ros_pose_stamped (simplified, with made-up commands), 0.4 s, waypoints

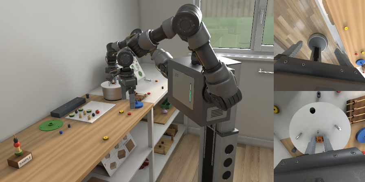R 306 -782 130, 0 0 -100, -68 73 0, 26. L 454 56 301, 0 0 -100, 0 -100 0, 110. Base. Camera 770 1078 743, -31 -88 -34, -94 35 -4
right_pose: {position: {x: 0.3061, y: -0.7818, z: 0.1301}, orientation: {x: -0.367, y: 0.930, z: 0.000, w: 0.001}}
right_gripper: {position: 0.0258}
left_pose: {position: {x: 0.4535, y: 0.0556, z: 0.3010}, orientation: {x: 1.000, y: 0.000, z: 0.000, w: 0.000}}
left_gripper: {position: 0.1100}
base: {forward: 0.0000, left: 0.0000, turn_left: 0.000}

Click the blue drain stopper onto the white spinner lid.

right_pose: {position: {x: 0.3062, y: -0.7821, z: 0.1278}, orientation: {x: -0.367, y: 0.930, z: 0.000, w: 0.001}}
right_gripper: {position: 0.0358}
left_pose: {position: {x: 0.4539, y: 0.0551, z: 0.3009}, orientation: {x: 1.000, y: 0.000, z: 0.000, w: 0.000}}
